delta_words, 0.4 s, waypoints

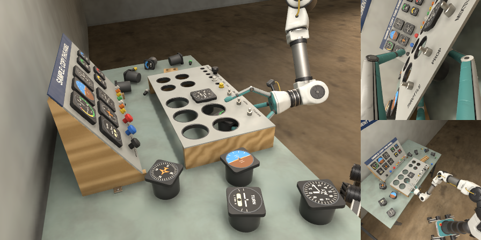R 132 517 849, -98 16 -7, 16 99 1, 100, tips 0 -56 200, 49 28 199, -49 28 200. Base. Camera 1392, -4 53 85, 100 8 0

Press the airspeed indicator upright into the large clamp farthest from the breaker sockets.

R left 11 down 3 near 1 tipaway 0 close 19t500511500i490494500m511495500 B500500500
